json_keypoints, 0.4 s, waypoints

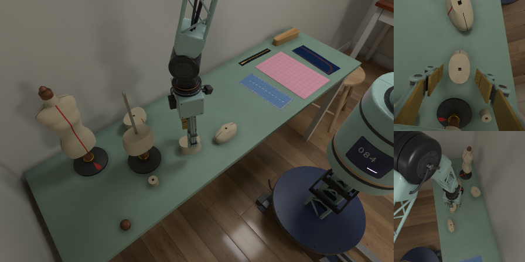R 498 -495 98, -1 0 -100, 41 91 0, 80. Camera 838 -38 858, -39 -47 -80, -77 64 0
{"arm": {"points": [499.1, -494.7, 217.6, 477.7, -540.7, 97.8, 519.1, -449.2, 97.4]}}

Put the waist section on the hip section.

{"arm": {"points": [499.3, -495.0, 173.5, 477.9, -541.0, 53.8, 519.3, -449.5, 53.3]}}
